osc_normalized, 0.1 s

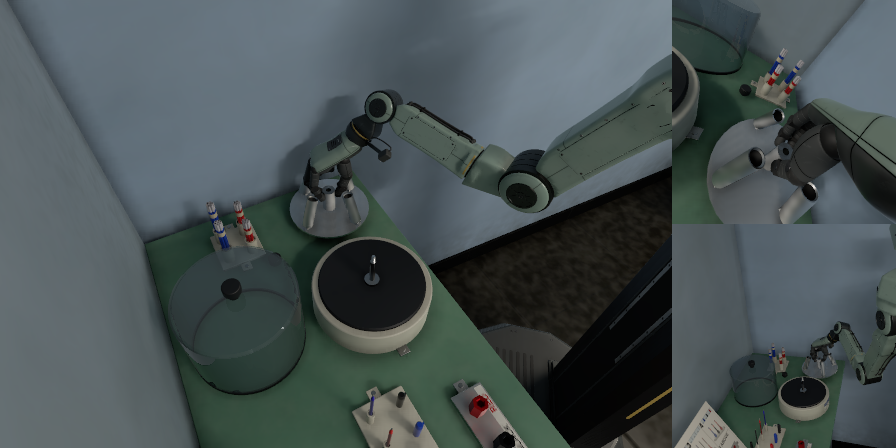R 680 -128 882, 3 1 -100, 93 37 3, 22, tips 20 35 149, 32 75 150, 8 77 150, -13 50 69. Base. Camera 448 626 1669, 18 -63 -76, -97 -26 -2

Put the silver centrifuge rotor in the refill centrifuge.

[0.002, 0.000, 0.069, 0.000, 0.000, 0.000, 0.87, 0.000, 0.000, 0.000, 0.000, 0.000, 0.000, 0.000, 0.000, 0.000, 0.000, 0.006, -0.009, 0.000, 0.000, 0.000]
